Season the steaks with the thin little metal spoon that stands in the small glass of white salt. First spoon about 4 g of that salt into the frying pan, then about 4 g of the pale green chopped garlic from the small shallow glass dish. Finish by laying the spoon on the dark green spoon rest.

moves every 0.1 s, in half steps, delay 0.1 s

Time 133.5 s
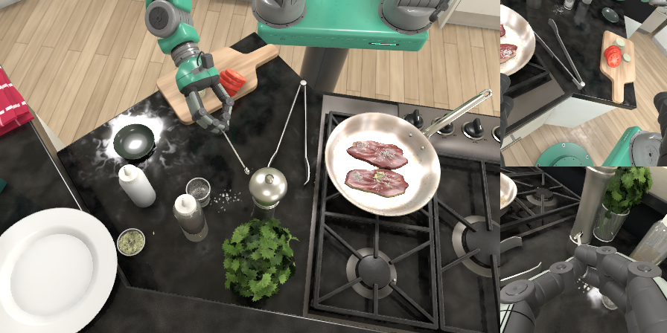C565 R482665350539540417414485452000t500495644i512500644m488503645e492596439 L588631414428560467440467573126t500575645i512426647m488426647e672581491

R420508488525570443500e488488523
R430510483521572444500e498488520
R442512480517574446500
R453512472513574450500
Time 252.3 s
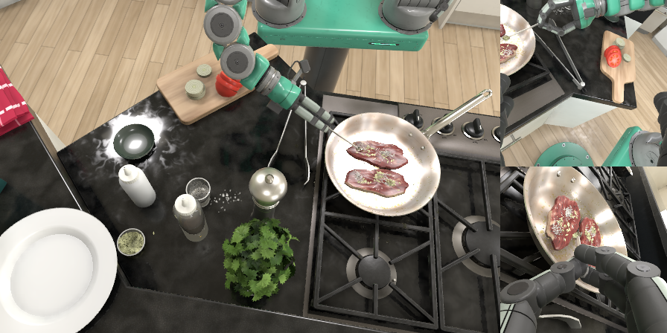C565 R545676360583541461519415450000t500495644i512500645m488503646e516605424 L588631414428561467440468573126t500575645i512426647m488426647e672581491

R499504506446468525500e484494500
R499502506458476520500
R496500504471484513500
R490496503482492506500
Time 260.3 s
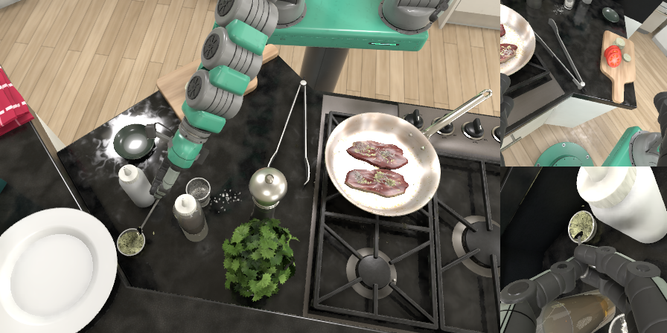C565 R455679319449569448495558581000t500495644i512500645m488503646e508602409 L588631414428561467440468573126t500575645i512426647m488426647e672581491

hold
hold
hold
hold
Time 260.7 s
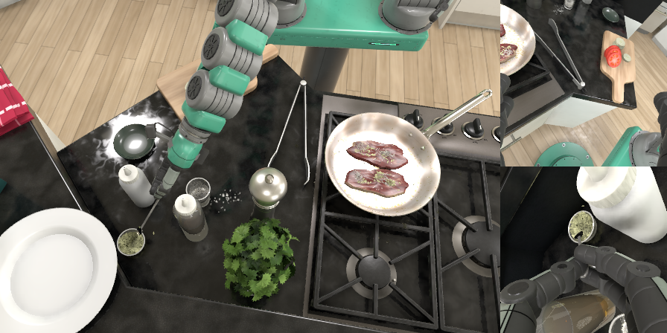C565 R455679319449569448495558581000t500495644i512500645m488503646e508602409 L588631414428561467440468573126t500575645i512426647m488426647e672581491

hold
hold
hold
hold
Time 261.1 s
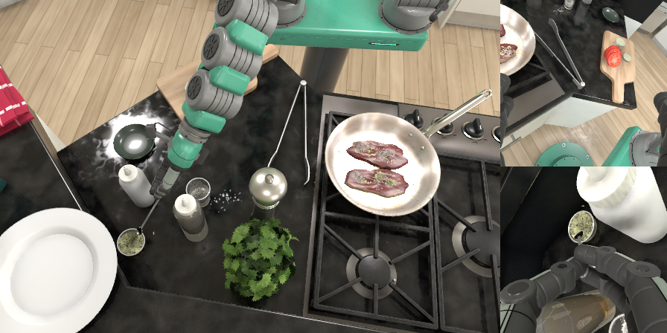C565 R455679319449569448495558581000t500495644i512500645m488503646e508602409 L588631414428561467440468573126t500575645i512426647m488426647e672581491

hold
hold
hold
hold
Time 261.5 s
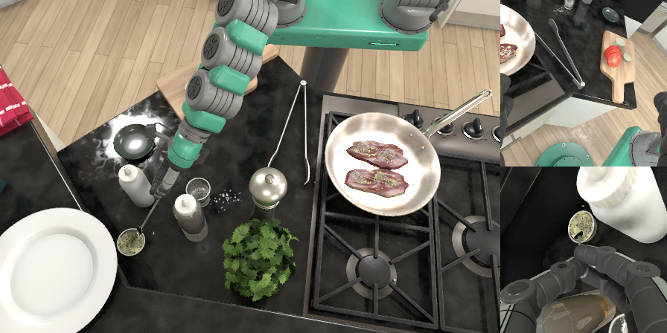C565 R455679319449569448495558581000t500495644i512500645m488503646e508602409 L588631414428561467440468573126t500575645i512426647m488426647e672581491

hold
hold
hold
hold
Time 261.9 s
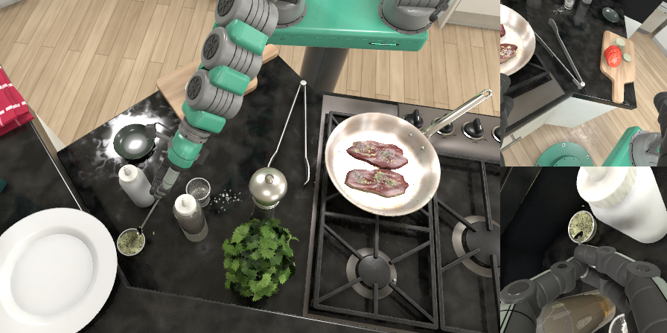C565 R455679319449569448495558581000t500495644i512500645m488503646e508602409 L588631414428561467440468573126t500575645i512426647m488426647e672581491

hold
hold
hold
hold
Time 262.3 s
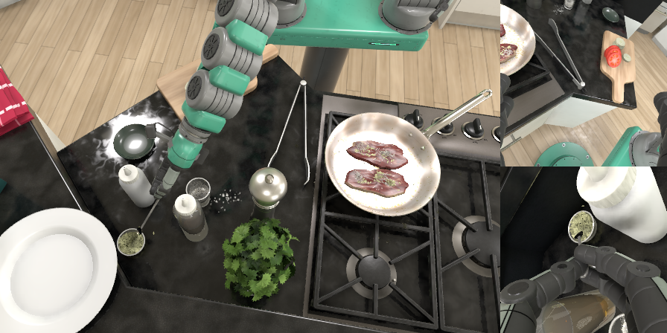C565 R455679319449569448495558581000t500495644i512500645m488503646e508602409 L588631414428561467440468573126t500575645i512426647m488426647e672581491

hold
hold
hold
hold
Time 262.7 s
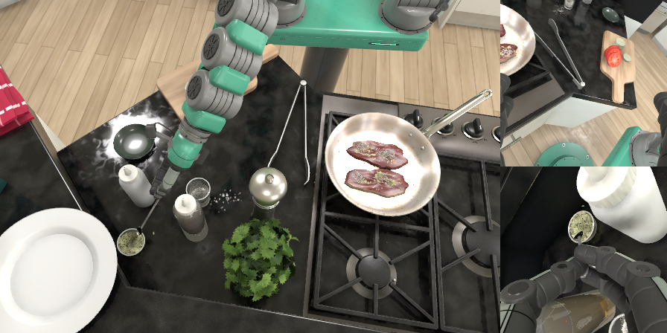C565 R455679319449569448495558581000t500495644i512500645m488503646e508602409 L588631414428561467440468573126t500575645i512426647m488426647e672581491

hold
hold
hold
hold
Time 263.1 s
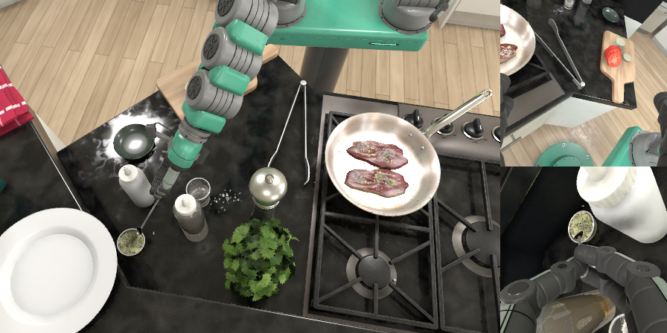C565 R455679319449569448495558581000t500495644i512500645m488503646e508602409 L588631414428561467440468573126t500575645i512426647m488426647e672581491

hold
hold
hold
hold
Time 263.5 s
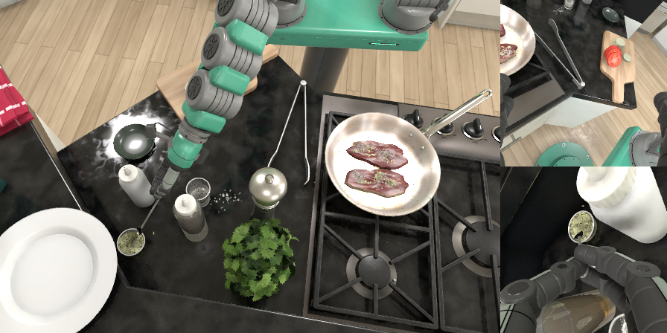C565 R455679319449569448495558581000t500495644i512500645m488503646e508602409 L588631414428561467440468573126t500575645i512426647m488426647e672581491

hold
hold
hold
hold
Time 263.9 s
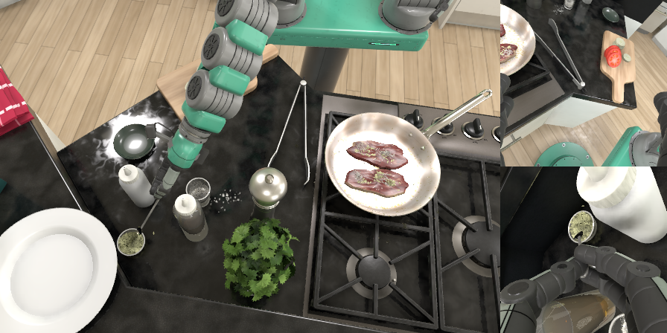C565 R455679319449569448495558581000t500495644i512500645m488503646e508602409 L588631414428561467440468573126t500575645i512426647m488426647e672581491

hold
hold
hold
hold
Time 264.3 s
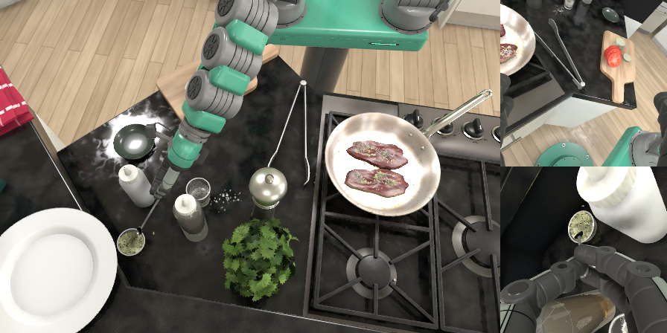C565 R455679319449569448495558581000t500495644i512500645m488503646e508602409 L588631414428561467440468573126t500575645i512426647m488426647e672581491

hold
hold
hold
R497506490501506494500
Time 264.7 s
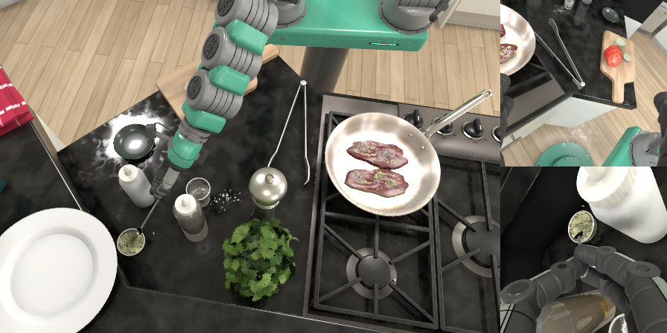C565 R455679319449569448496558581000t500495644i512500645m488503646e508602409 L588631414428561467440468573126t500575645i512426647m488426647e672581491

R494514480501510488500
R490520475505504491500
R488518477510496499500
R488520485508494503500
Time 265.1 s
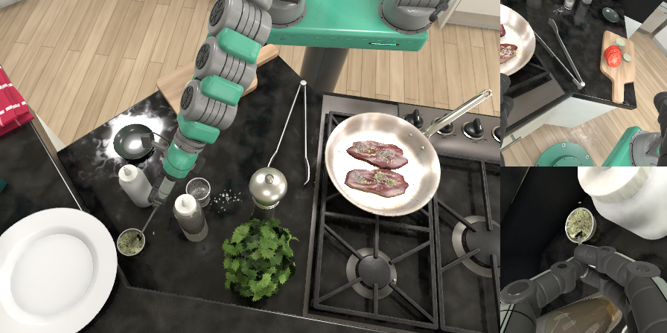C565 R452684315452574453500553585000t500495644i512500645m488503646e503606403 L588631414428560467440468573126t500575645i512426647m488426647e672581491

R491520489503492508500
R491518493497494510500
R496518498493496511500
R500520502491496515500
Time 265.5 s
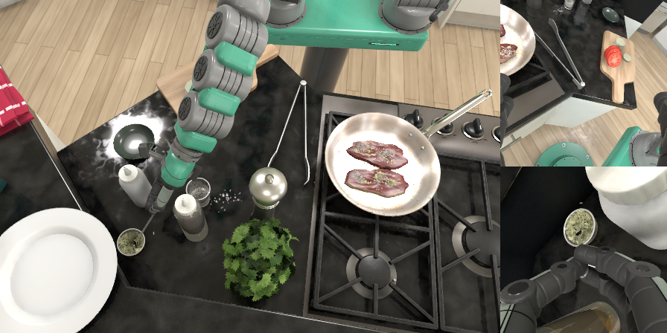C565 R451687313449570450493555583000t500495644i512500645m488503646e504609402 L588631414428561467440468573126t500575645i512426647m488426647e672581491

R502522504492494519500
R502518504496488520500
R500514504500486522500
R502510504500488520500
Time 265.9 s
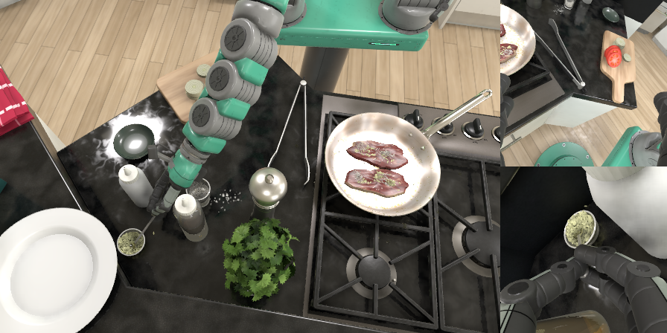C565 R451691314443560444479555581000t500495644i512500645m488503646e514614401 L588631414428561467439468573126t500575645i512426647m488426647e672581491

R503508506498490516500
R502500504495494511500
R503496506493498507500
R503494506493498507500
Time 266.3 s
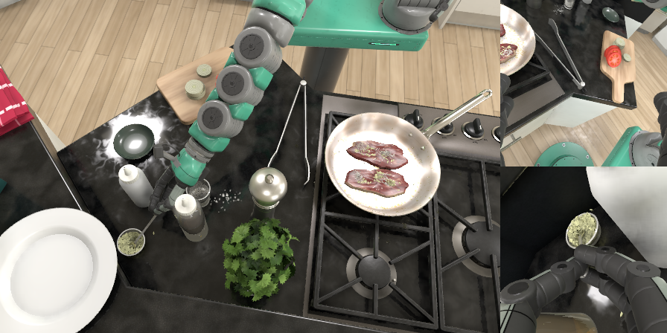C565 R452691315440553439470555578000t500495644i512500645m488503646e522620403 L588631414428561467440468573126t500575645i512426647m488426647e672581491

R503492506495498507500
R505490508495500507500
R507486511495500507500
R510482515495500507500
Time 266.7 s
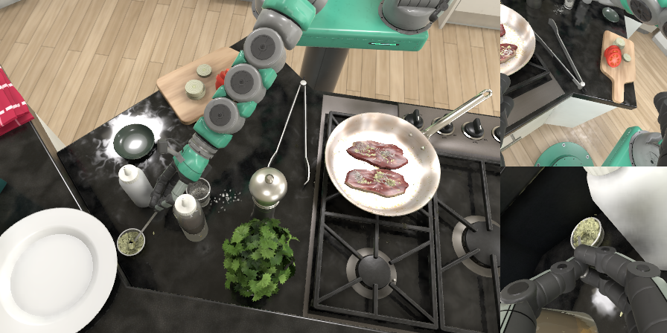C565 R453689317438547437467557575000t500495644i512500645m488503646e528625405 L588631414428561467440468573126t500575645i512426647m488426647e672581491

R512480521495498509500
R515478527499490510500
R513476533501486510500
R511478531503484506500e525500530
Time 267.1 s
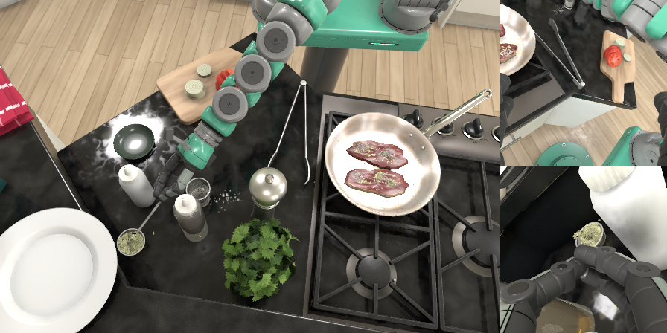C565 R456684322439542432458556572000t500495644i512500645m488503646e538629412 L588631414428561467440468573126t500575645i512426647m488426647e672581491

R507484525502484502500e510490523
R504482524500484502500e504486520
R506484522500486502500
R505486530502480500500
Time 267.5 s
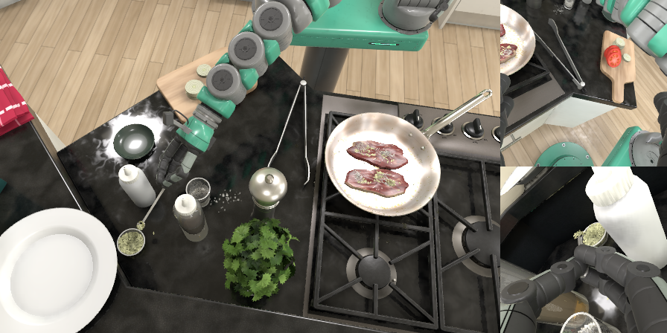C565 R457680328446541426449554567000t500495644i512500645m488503646e539627416 L588631414428561467440468573126t500575645i512426647m488426647e672581491

R506476542502466500500e475466533
R505468556502454500500e448440541
R512468559502448500500e416420546
R518474559502442498500e398424548
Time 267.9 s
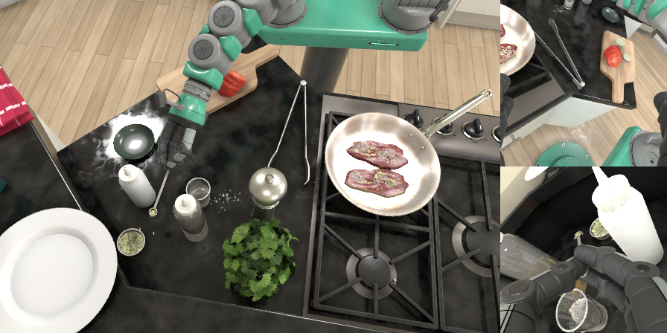C565 R460673339475542413429553546000t500495644i512500645m488503646e530616425 L588631414428560467440467573126t500575645i512426647m488426647e672581491

R529474551500438498500e405454537
R539478546500438498500
R556484539500438498500e428484519
R570488533498440496500e435486512
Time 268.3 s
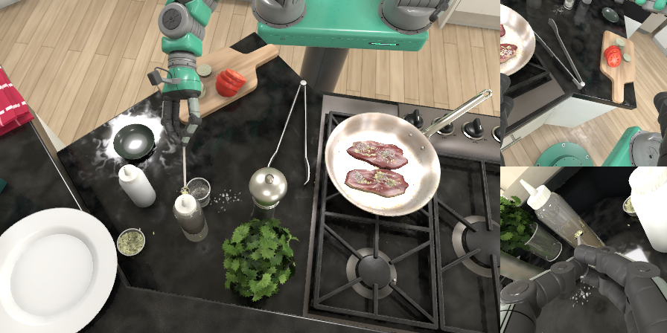C565 R471669348514541410416554512000t500495644i512500645m488503646e515609431 L588631414428560467440467573126t500575645i512426647m488426647e672581491

R581492528498442496500
R590496521498446498500e466496499
R602498516498448496500e478494496
R610500513498452496500e482486496
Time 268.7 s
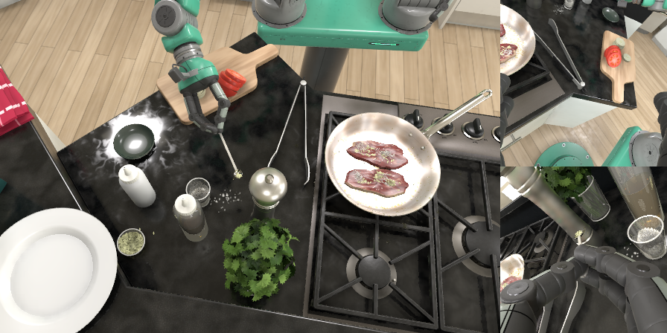C565 R489668352543539419418555483000t500495644i512500645m488503646e509608432 L588631414428561467440468573126t500575645i512426647m488426647e672581491

R616504511500454498500e483476496
R617508509500458498500e485474495
R617510509500462498500e505486489
R613514509500466500500e513492487
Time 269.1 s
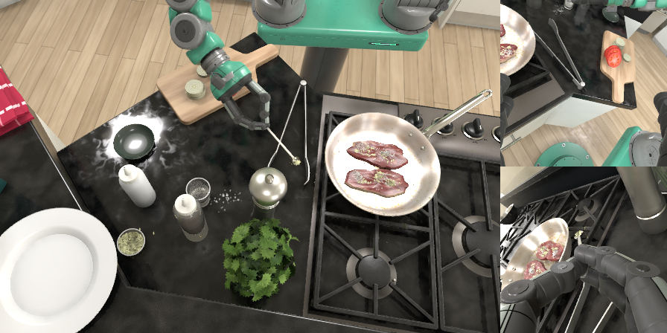C565 R515668355566537434428555459000t500495644i512500645m488503646e508603431 L588631414428561467440468573126t500575645i512426647m488426647e672581491

R607516508502470500500e523498484
R599516506502474500500e534506481
R591518505502478502500e544510482
R577516505502484502500e543510486
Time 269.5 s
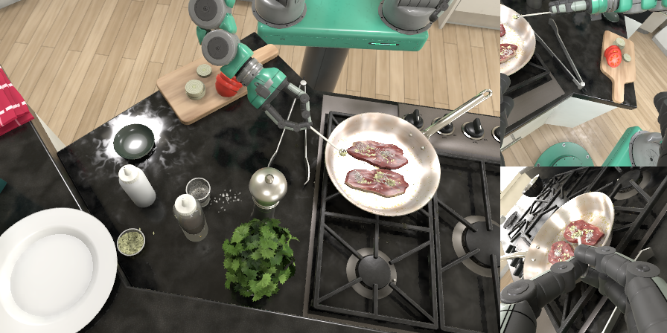C565 R537672356577539449436555446000t500495644i512500645m488503646e516604427 L588631414428561467439468573126t500575645i512426647m488426647e672581491

R561514506500488502500e537508492
R543510506e528506495
R520504502500496500500e514504499
hold
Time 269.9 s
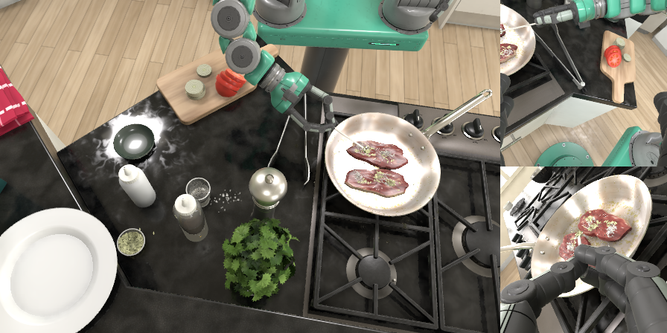C565 R547674357579539453439555443000t500495644i512500645m488503646e522605426 L588631414428561467440468573126t500575645i512426647m488426647e672581491

hold
hold
hold
hold
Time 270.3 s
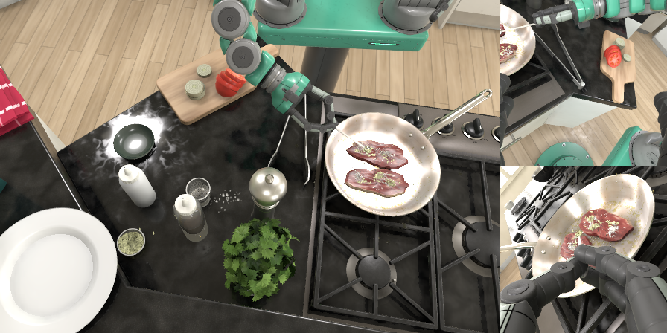C565 R546674357579539454439555443000t500495644i512500645m488503646e522605426 L588631414428561467440468573126t500575645i512426647m488426647e672581491

hold
hold
hold
hold
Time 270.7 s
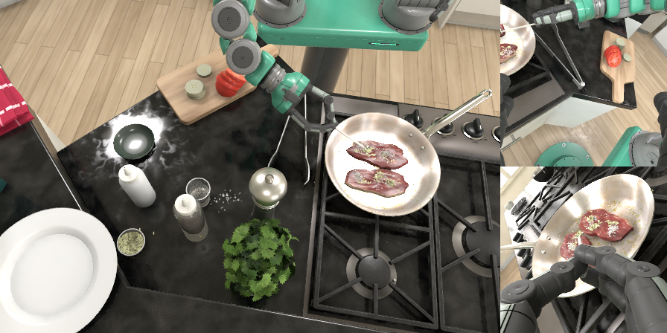C565 R546674357579539454439555443000t500495644i512500645m488503646e522605426 L588631414428561467440468573126t500575645i512426647m488426647e672581491

hold
hold
hold
hold
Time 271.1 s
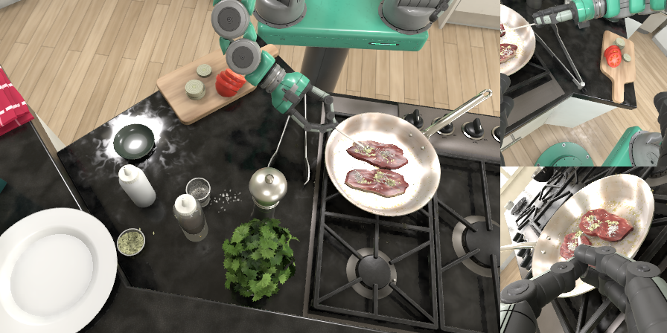C565 R546674357579539454439555443000t500495644i512500645m488503646e522605426 L588631414428561467440468573126t500575645i512426647m488426647e672581491

hold
hold
hold
hold
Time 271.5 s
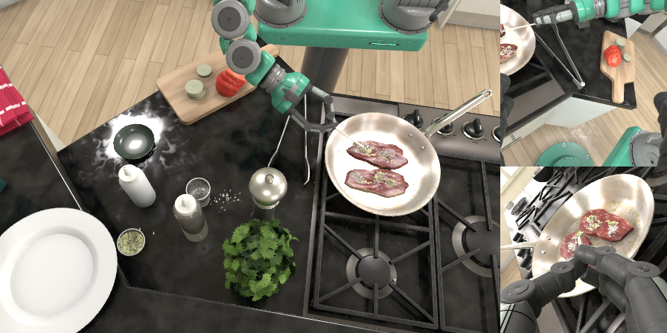C565 R546674357579539454439555443000t500495644i512500645m488503646e522605426 L588631414428561467440468573126t500575645i512426647m488426647e672581491

hold
hold
hold
hold
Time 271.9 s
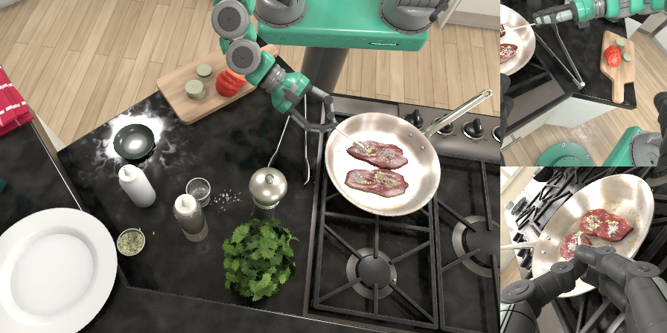C565 R546674357579539454439555443000t500495644i512500645m488503646e522605426 L588631414428561467440468573126t500575645i512426647m488426647e672581491

hold
hold
hold
hold
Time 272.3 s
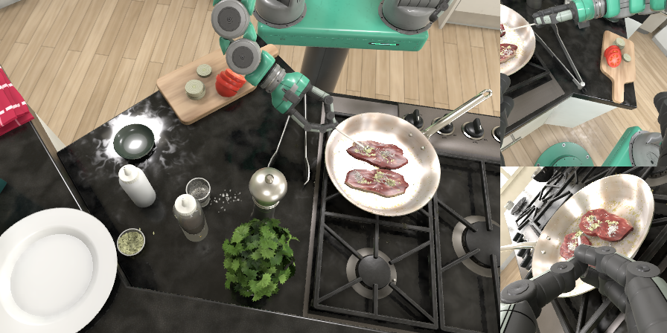C565 R546674357579539454439555443000t500495644i512500645m488503646e522605426 L588631414428561467440468573126t500575645i512426647m488426647e672581491

hold
hold
hold
hold
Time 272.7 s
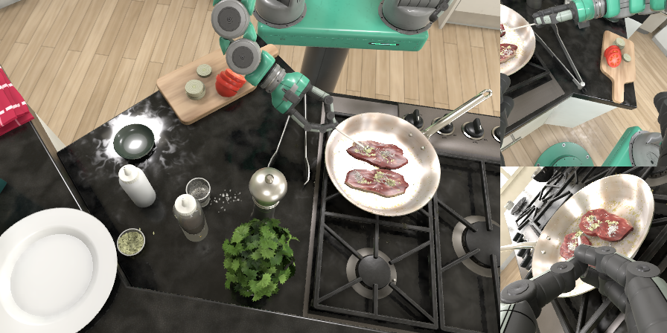C565 R546674357579539454439555443000t500495644i512500645m488503646e522605426 L588631414428561467440468573126t500575645i512426647m488426647e672581491

hold
hold
hold
hold
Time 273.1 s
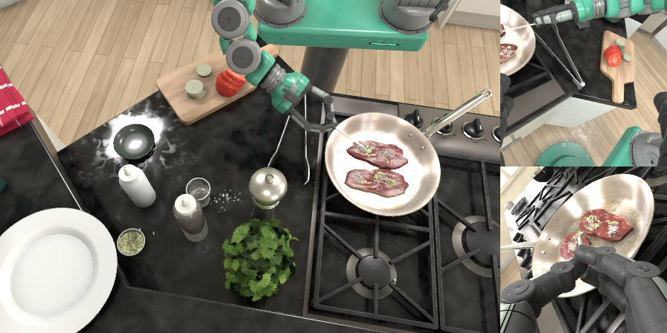C565 R546674357579539454439555443000t500495644i512500645m488503646e522605426 L588631414428561467440468573126t500575645i512426647m488426647e672581491

hold
hold
hold
hold
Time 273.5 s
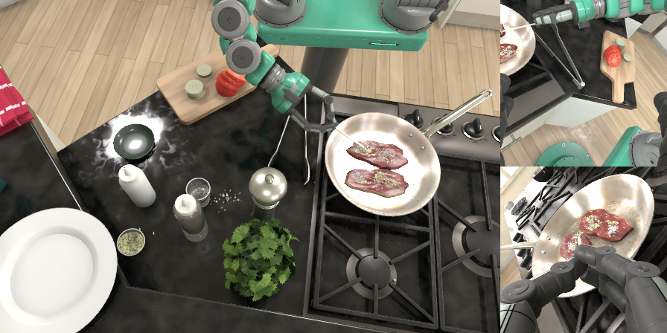C565 R546674357579539454439555443000t500495644i512500645m488503646e522605426 L588631414428561467440468573126t500575645i512426647m488426647e672581491

hold
hold
hold
hold
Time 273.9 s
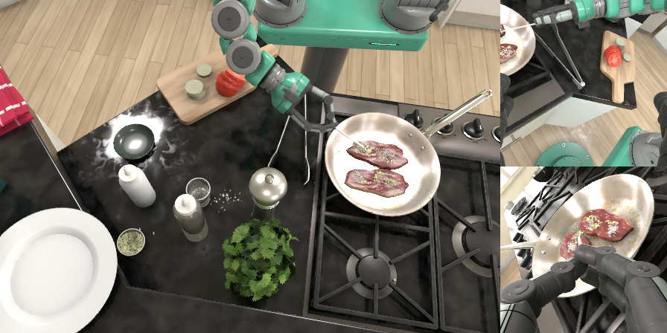C565 R546674357579539454439555443000t500495644i512500645m488503646e522605426 L588631414428561467440468573126t500575645i512426647m488426647e672581491

hold
hold
hold
hold
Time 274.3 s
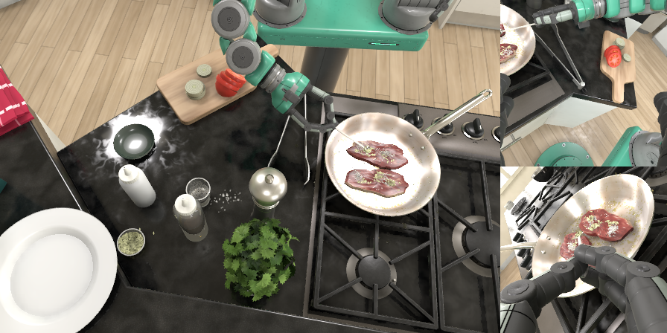C565 R546674357579539454439555443000t500495644i512500645m488503646e522605426 L588631414428561467440468573126t500575645i512426647m488426647e672581491

R500506496483488512500
R499508494464476524500e485500489
R500508496447468533500e485500489
R500504498435462536500e495502492
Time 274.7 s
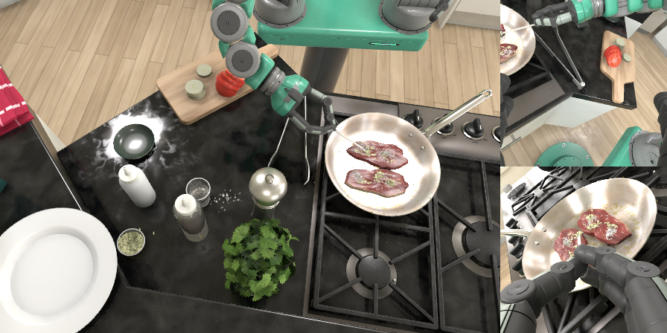C565 R546676357580541457445523420000t500495644i512500645m488503646e520606424 L588631414428561467440468573126t500575645i512426647m488426647e672581491

R502500502425458539500e494500497
R505498506420456542500
R505498510416454542500
R503500510414450543500
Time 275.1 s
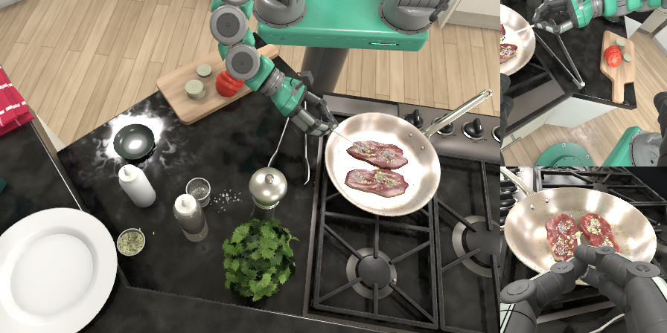C565 R547676358582541459477458412000t500495644i512500645m488503646e521606424 L588631414428561467440468573126t500575645i512426647m488426647e672581491

R501502512414450541500e484496498
R501500512415452538500e460480502
R501502512423456536500e466484501
R501506510431460531500
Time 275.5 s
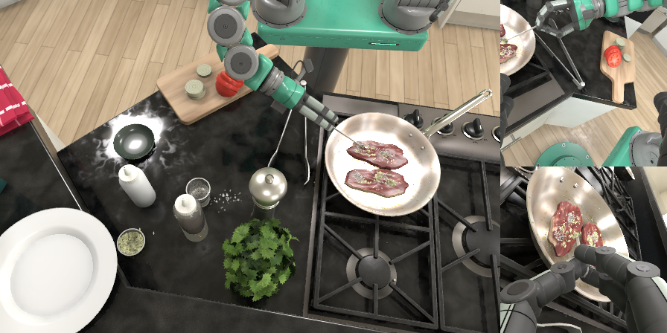C565 R547676361584540463520415451000t500495644i512500645m488503646e516604424 L588631414428560467440468573126t500575645i512426647m488426647e672581491

R501504510444468524500
R499504508458476518500e484494502
R496500504471484513500e478490502
R492496501482490506500
